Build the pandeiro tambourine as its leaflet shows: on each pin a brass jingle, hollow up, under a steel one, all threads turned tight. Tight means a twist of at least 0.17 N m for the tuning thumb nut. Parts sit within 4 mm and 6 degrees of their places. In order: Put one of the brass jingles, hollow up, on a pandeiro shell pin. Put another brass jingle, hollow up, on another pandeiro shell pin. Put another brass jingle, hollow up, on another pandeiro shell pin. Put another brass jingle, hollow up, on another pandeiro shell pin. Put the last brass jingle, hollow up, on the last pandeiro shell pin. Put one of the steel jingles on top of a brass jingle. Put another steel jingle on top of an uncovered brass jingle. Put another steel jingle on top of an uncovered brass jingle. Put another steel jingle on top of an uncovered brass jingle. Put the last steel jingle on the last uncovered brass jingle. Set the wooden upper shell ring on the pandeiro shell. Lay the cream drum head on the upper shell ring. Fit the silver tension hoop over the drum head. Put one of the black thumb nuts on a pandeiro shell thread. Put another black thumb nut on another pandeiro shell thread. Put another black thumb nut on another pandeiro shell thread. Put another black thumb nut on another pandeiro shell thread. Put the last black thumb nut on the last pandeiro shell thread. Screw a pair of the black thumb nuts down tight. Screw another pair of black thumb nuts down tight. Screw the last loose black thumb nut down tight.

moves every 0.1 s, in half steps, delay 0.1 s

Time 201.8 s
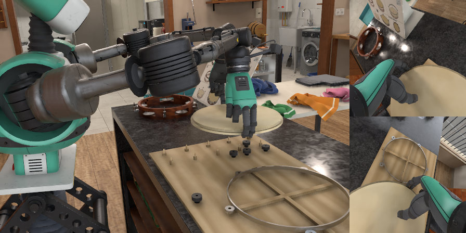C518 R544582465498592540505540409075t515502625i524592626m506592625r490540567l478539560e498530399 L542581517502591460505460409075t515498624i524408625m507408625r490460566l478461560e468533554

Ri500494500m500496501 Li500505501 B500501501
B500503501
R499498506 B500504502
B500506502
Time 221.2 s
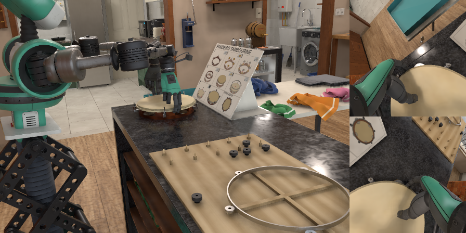C518 R494603597485591538530540414074t515502625i524591625m507591625r490540567l478539560e467540521 L477601647513592462532460414074t515498624i524409625m506409626r490460566l478461560e397543663

R503502494m499499501e499494493 L497500506
R505502485 L492500515m501501499
R508500479501500499500i499499500m499500500 L492500521i499501500m501500499
R506498480i500502500m500501500 L492500518i500498500m500499500
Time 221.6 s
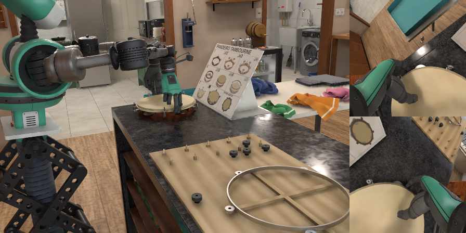C518 R494604595485591538530541414073t515502625i524589625m506590626r490540567l478539560e467539520 L476602649513591461531459414073t515498624i524412626m506410625r490460566l479461560e396543664

R505496487i500503500 L495496513i500497500e497492506
R503490492m500501500 L498490507m500499500
R500474497 L500472503
R500458500 L499456499i500499500
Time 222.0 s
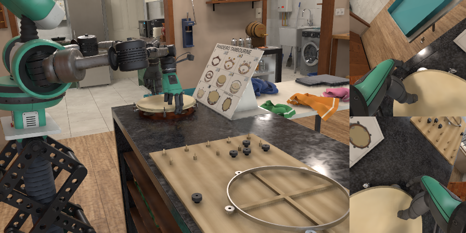C518 R495602592485591538530541414075t515502625i524592625m506591626r490540567l478539560e466539517 L476600651513591461531459414075t515498624i524409626m506409625r490460566l478461560e394542666

R503444497500498500500 L500448492500498500500
R507440490 L503450480500496500500
R519456479500494500500e496478490 L509468456500492500500
R535480467500490500500 L515486434500486500500
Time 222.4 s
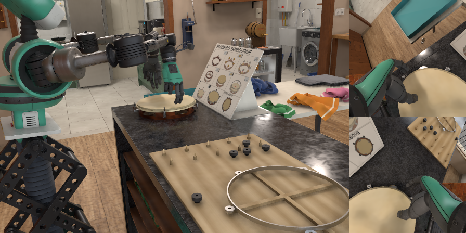C518 R497591591485591538531541414075t515502625i524592625m506591626r490540567l478539560e466535516 L476590648514591462533459415075t515498624i524408626m506408625r490460566l479461560e395538665

R557494450500480500500 L521496409501478499500
R574500436500470500500 L525502392501472499500e543500432
R579502429501468499500 L525502386500472500500e544502421
R574502433501470499500 L523500393499474499500e538502421
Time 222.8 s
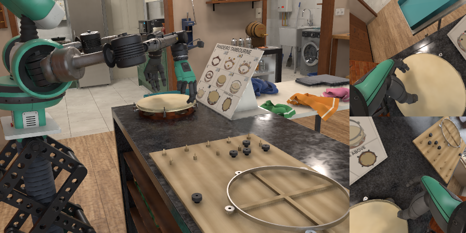C518 R510589580478591535545541421075t515502625i524592625m506591626r490540567l478539560e465535510 L481590628521592465547460422075t515498624i524408626m506408625r490460566l478461560e402538654

R557500450500478497500 L517500419499480499500
R534502469500486497500 L510502449500486497500
R515500486 L504500477
R504500496499498499500
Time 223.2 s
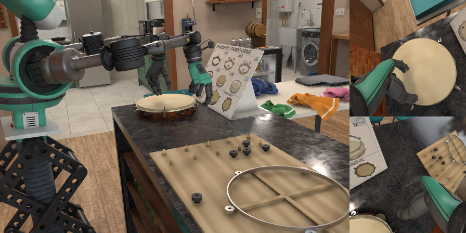C518 R520590570474591532557542429075t515502625i524592625m506591626r490540567l478539560e464536506 L485590612526591468557459429075t515498624i524408626m506408625r490460566l478461560e408538640

hold
L500500500
hold
hold
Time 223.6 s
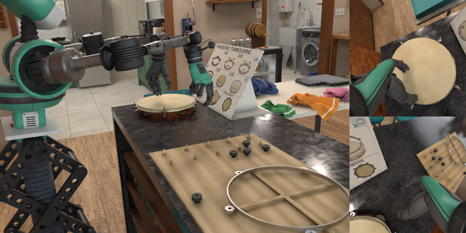C518 R520590570474591532557541429075t515502625i524592625m506591626r490540567l478539560e464536505 L485590612526591468557459429075t515498624i524408626m506408625r490460566l478461560e409539639

B500499500
B500495498
B501489496
B502482494
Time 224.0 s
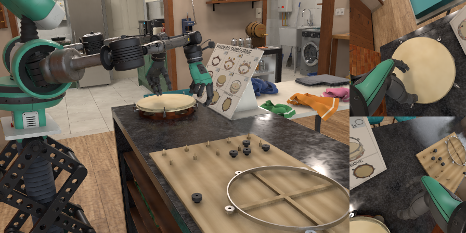C518 R521590568475591532557541429075t515502625i524592625m506591626r490540567l478539560e465536504 L486590611526591468556458429075t515498624i524408626m506408625r490460566l478461560e409539638

B502476491
B502471489
B502466488
L499498499 B502460486
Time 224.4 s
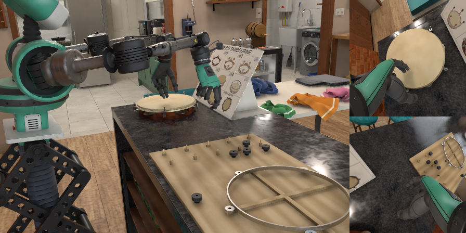C518 R527590554475591532555541427075t515502625i524592625m506591626r490540567l478539560e469536494 L493590598525591467554459427075t515498624i524408626m506408625r490460566l478461560e417539629

B503456484
B503452482
B503448481
B504444480
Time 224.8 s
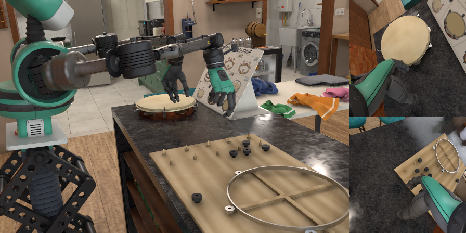C518 R537590529477591534551541424075t515502625i524592625m506591626r490540567l478539560e475536473 L505590575523591466551458424075t515498624i524408626m506408625r490460566l478461560e430539610

B504442479
B503440478
B503439477
B504438477
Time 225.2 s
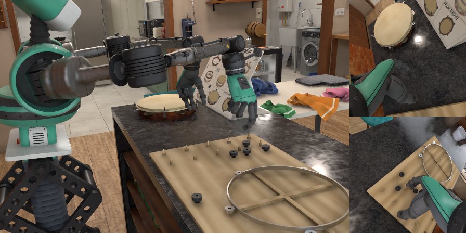C518 R548590496479591535546541421075t515502625i524592625m506591626r490540567l478539560e482536445 L519590544521591464546459421075t515498624i524408626m506408625r490460566l479461560e446539585

B504438477
B504438478
B504439478
B504441478
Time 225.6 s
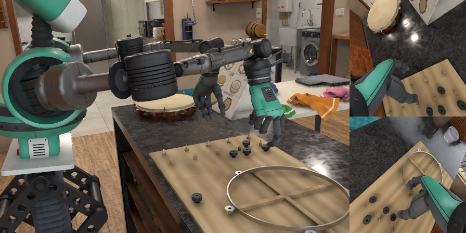C518 R557590461482591537541541418075t515502625i524592625m506591626r490540567l478539560e488536414 L532590510519591463540459418075t515498624i524408626m506408625r490460566l478461560e461539556

B503443479
B503446481
B503449482
B503453482
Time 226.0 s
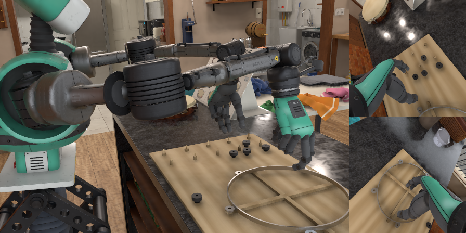C518 R564590428484591538536541416075t515502625i524592625m506591626r490540567l478539560e492536385 L541590479516591462535459416075t515498624i524408626m506408625r490460566l478461560e474539529

B503457484
B503462486
B502467488
B502473490
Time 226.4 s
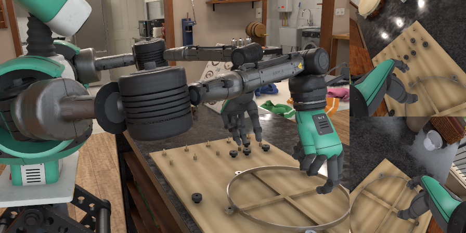C518 R567590403486591539532541415075t515502625i524592625m506591626r490540567l478539560e493536363 L547590455515591462531459414075t515498624i524408626m506408625r490460566l479461560e482539507

B502479492
B501485494
B500490497
hold
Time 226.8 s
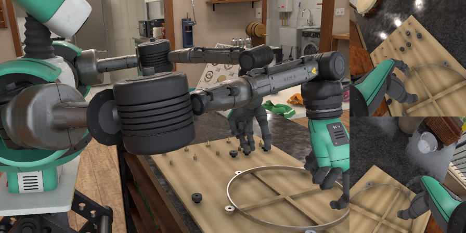C518 R568590392486591539530541414075t515502625i524592625m506591626r490540567l478539560e493536352 L549590444514591461529459414075t515498624i524408626m506408625r490460566l479461560e486539496

hold
hold
hold
hold
